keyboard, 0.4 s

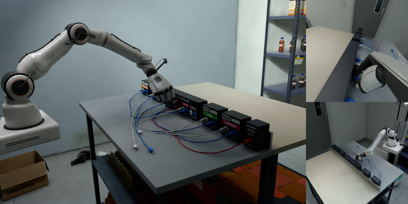R 94 440 1466, 36 92 16, 32 4 -95, 0, tips 18 54 176, 22 85 178, 10 64 90, -14 61 79, -31 60 72. Base. Camera 492, -1 28 96, 100 4 0

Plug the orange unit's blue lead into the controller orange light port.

> a15 f2 s10 q3 thumb 0 -1 0 index 0 1 0
